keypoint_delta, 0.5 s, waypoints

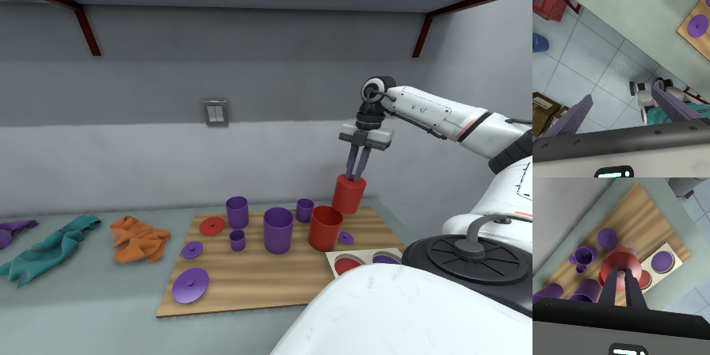R 284 299 502, 0 100 1, 68 0 -73, 16. L -394 168 -134, 0 100 0, 68 0 74, 128. Base. Head -47 31. Camera 579, 0 51 86, 100 0 0

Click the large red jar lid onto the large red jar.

R435498467509500486487500510 L499500500500500501500500501 B499500500
